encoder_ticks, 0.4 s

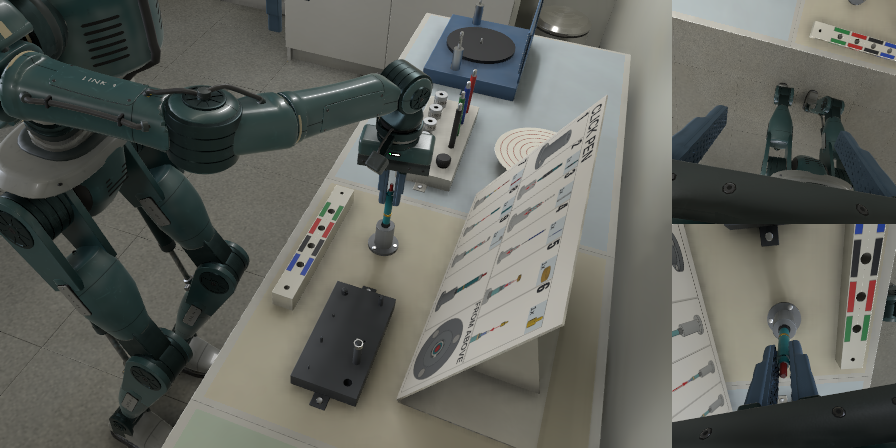R joints 85 -3 -95 54 -91 83 -41, 536 47 118, 0 1 -100, -99 -14 0, 12. L joints 116 53 -84 128 -61 100 -101, 305 178 337, 0 0 -100, 0 -100 0, 110. Torso joints 415. Base. Camera 696 -703 803, -22 67 -70, 94 35 4
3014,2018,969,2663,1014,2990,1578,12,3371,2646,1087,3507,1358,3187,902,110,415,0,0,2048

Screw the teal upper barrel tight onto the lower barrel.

3012,2018,973,2660,1013,2991,2178,0,3371,2646,1087,3507,1358,3187,902,110,415,0,0,2048
